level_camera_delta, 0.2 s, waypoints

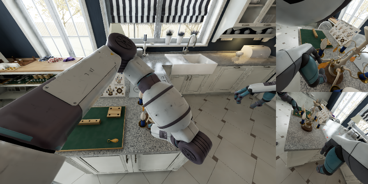R 678 418 400, 0 100 0, -82 1 57, 46, tips 21 25 153, 30 91 154, 6 92 154. L 132 516 308, 21 71 68, 98 -19 -10, 11, tips 24 -35 133, 26 -79 135, 9 -56 78. Base. Head 13 40. Camera 697, 0 64 77, 100 0 0

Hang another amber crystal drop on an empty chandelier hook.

R500500500500500500499t500500500i500499500 L499505508501500499489t500497499i501503499m500500501 B500500500 E499500
